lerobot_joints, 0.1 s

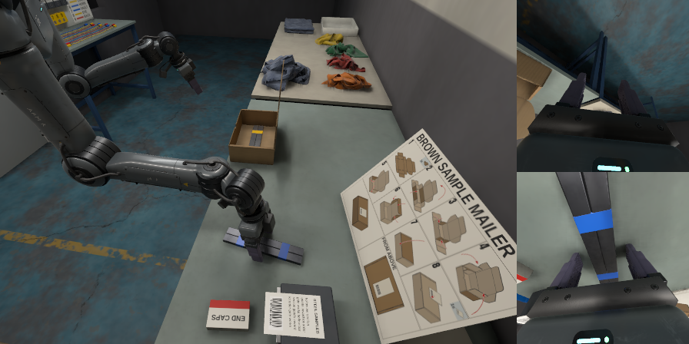R joints 3 1 37 89 19 -79 -7, 380 -539 797, 13 -16 -98, 75 66 0, 80. L joints -2 3 -7 112 1 -87 6, 486 215 917, 38 0 -93, 0 100 0, 60. Torso joints 517. Base. Camera 190 -833 1394, 37 62 -69, 86 -51 0
{"right_j1.pos": 2.7, "right_j2.pos": 0.9, "right_j3.pos": 36.9, "right_j4.pos": 89.0, "right_j5.pos": 19.2, "right_j6.pos": -79.4, "right_j7.pos": -7.3, "right_grip.pos": 85, "left_j1.pos": -1.9, "left_j2.pos": 2.8, "left_j3.pos": -6.7, "left_j4.pos": 111.7, "left_j5.pos": 1.4, "left_j6.pos": -87.5, "left_j7.pos": 5.7, "left_grip.pos": 64, "t1.pos": 516.7, "forward.pos": 0.0, "left.pos": 0.0, "turn_left.pos": 0.0}

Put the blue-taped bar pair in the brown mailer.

{"right_j1.pos": 2.7, "right_j2.pos": 0.9, "right_j3.pos": 37.0, "right_j4.pos": 89.0, "right_j5.pos": 19.1, "right_j6.pos": -79.3, "right_j7.pos": -7.3, "right_grip.pos": 42, "left_j1.pos": -1.9, "left_j2.pos": 2.8, "left_j3.pos": -6.7, "left_j4.pos": 111.7, "left_j5.pos": 1.4, "left_j6.pos": -87.5, "left_j7.pos": 5.7, "left_grip.pos": 64, "t1.pos": 516.7, "forward.pos": -0.1, "left.pos": 0.0, "turn_left.pos": 0.0}
